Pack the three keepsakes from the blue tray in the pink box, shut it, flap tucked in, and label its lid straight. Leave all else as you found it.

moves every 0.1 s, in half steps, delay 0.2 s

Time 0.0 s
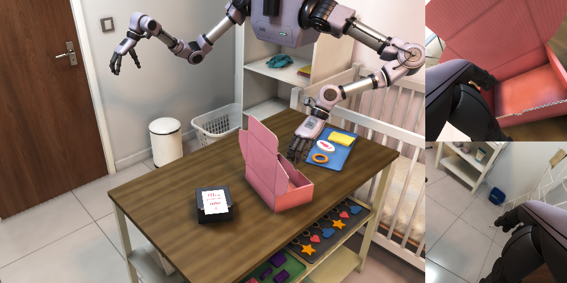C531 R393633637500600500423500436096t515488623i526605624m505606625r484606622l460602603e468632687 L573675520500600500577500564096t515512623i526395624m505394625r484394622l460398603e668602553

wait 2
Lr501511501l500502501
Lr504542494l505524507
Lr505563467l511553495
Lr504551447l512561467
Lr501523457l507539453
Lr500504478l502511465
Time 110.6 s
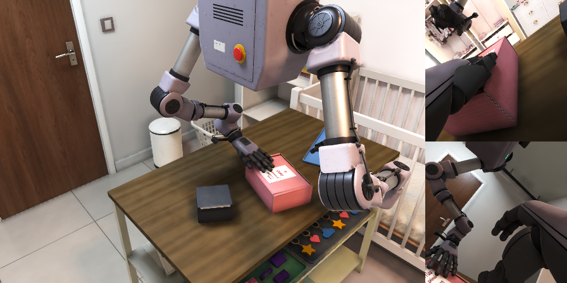C531 R578662484451550572472413541060t515510624i524584625m505585625r489540566l473538560e562617394 L527705531519595475438531571031t555396574i530356596m505345600r480356598l456378585e453622521

L512508479r500500499
L507520488m500499500r500500499
L503522497r500497496
L500512500r500497496
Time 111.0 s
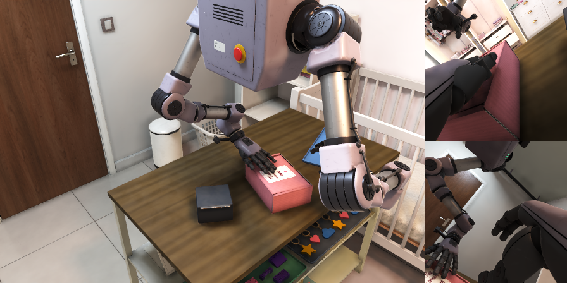C531 R578662484451550572472413541060t515510624i524584625m505585625r489540566l473538560e562617394 L528703526518595476437530572029t555396574i530357597m505347602r480359602l456378585e456621514

L501500496m500500499
L504486485m500501500r500499498
L509480476i500501501m500500499r500499497
L512492473m500501501r500500499
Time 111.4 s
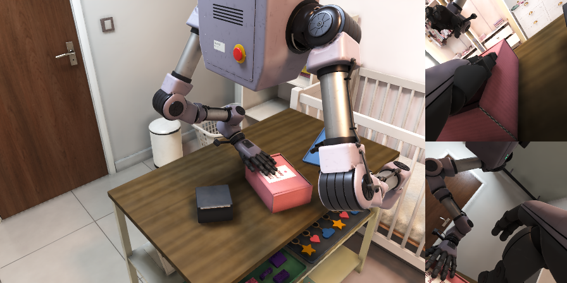C531 R578662484451550572472413541060t515510624i524584625m505585625r489540566l473538560e562617394 L529705526519595475438532571031t555396574i530356596m505345601r480356598l456378585e456622515

L509510476r500500499
L504520485m500501502r500501500
L501520496r500497496
L497512500r500498497
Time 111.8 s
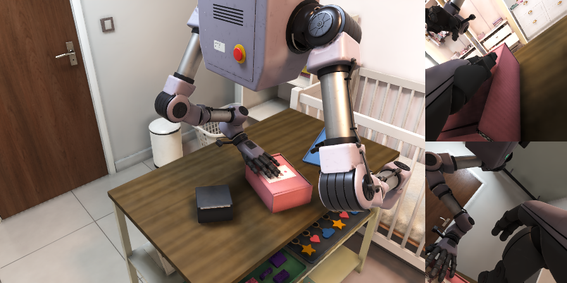C531 R578662484451550572472413541060t515510624i524584625m505585625r489540566l473538560e562617394 L531703520518595476437530572030t555396574i530357597m505346601r480358601l456378585e460621507

L503500500r500499498
L517488504r500499498
L535482514r500499497
L556488523r500500499
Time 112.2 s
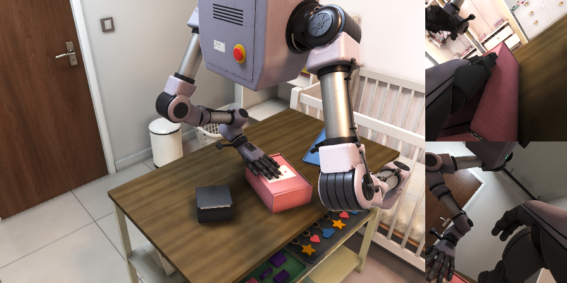C531 R578662484451550572472413541060t515510624i524584625m505585625r489540566l473538560e562617394 L531705520519595475438532571030t555396574i530356596m505345601r480356599l456378585e460621508

L563502524
L541518516r500501500
L512524505r500497496
L497518500r500497496
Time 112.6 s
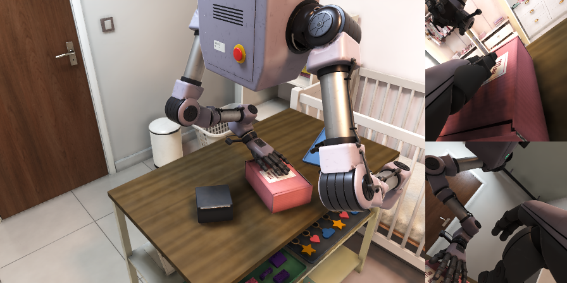C531 R578662484451550572472413541060t515510624i524584625m505585625r489540566l473538560e562617394 L542703524518595476437530572030t555396574i530357597m505346602r480359602l456378585e469625508

Lr500498497
L500492500m500501501
L497474500
L492458509m500501501r500499497
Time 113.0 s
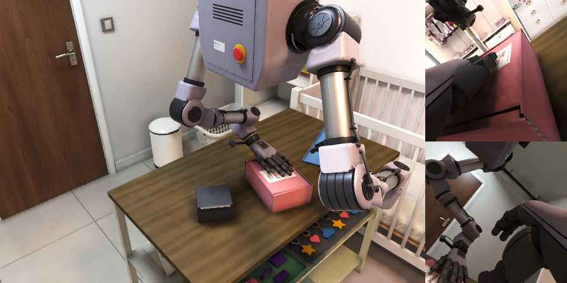C531 R578662484451550572472413541060t515510624i524584625m505585625r489540566l473538560e562617394 L544705524520595474438532571031t555396574i530356596m505345600r480355598l456378585e470627511

L484446523r500500499
L470436543500500500500
L461430556498500499500r500500499
L461436556r500496495
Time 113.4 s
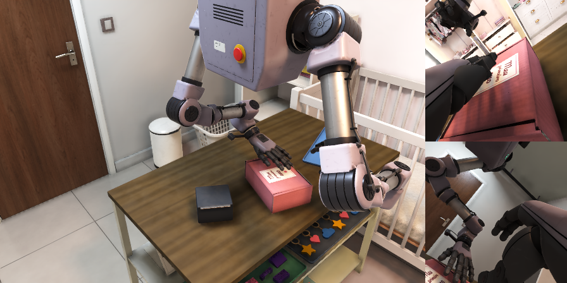C531 R578662484451550572472413541060t515510624i524584625m505585625r489540566l473538560e562617394 L542697527518595476437530572030t555396574i530357597m505346602r480358601l456378585e467625509

L469446544r500496495
L482468524498500499500
hold
L501500498
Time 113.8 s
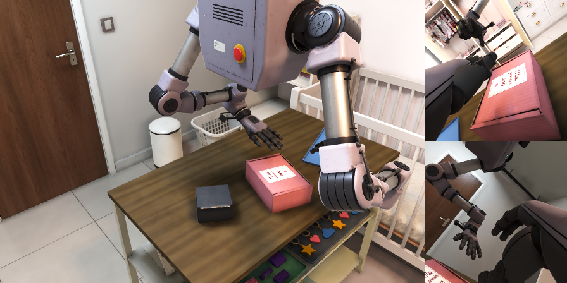C531 R578662484451550572472413541060t515510624i524584625m505585625r489540566l473538560e562617394 L534683538519595475437531572029t555396574i530357597m505346602r480359602l456378585e450621525

hold
hold
hold
hold
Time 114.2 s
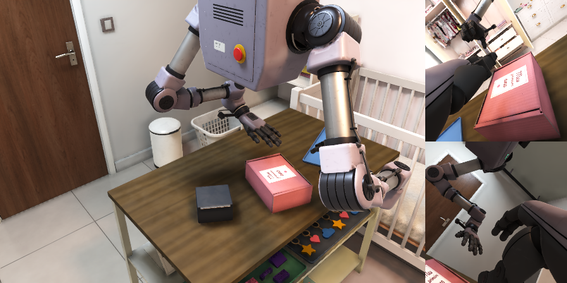C531 R578662484451550572472413541060t515510624i524584625m505585625r489540566l473538560e562617394 L534682539519595475438532571029t555396574i530357597m505346602r480358602l456378585e448620528

hold
hold
hold
hold
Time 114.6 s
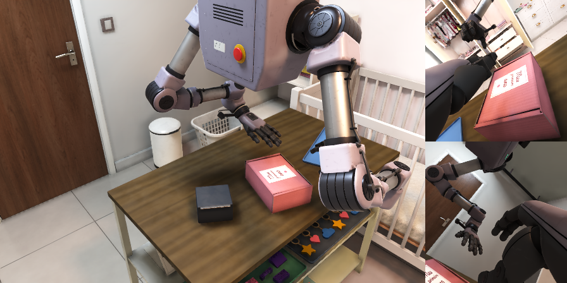C531 R578662484451550572472413541060t515510624i524584625m505585625r489540566l473538560e562617394 L533682539519595475438532571029t555396574i530357597m505346602r480358602l456378585e448620528

hold
hold
hold
hold
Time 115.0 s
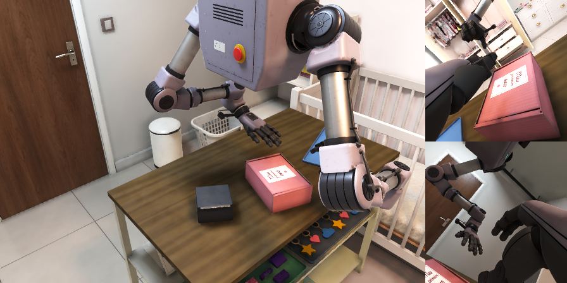C531 R578662484451550572472413541060t515510624i524584625m505585625r489540566l473538560e562617394 L533682539519595475438532572029t555396574i530357597m505346602r480358602l456378585e448620528

done
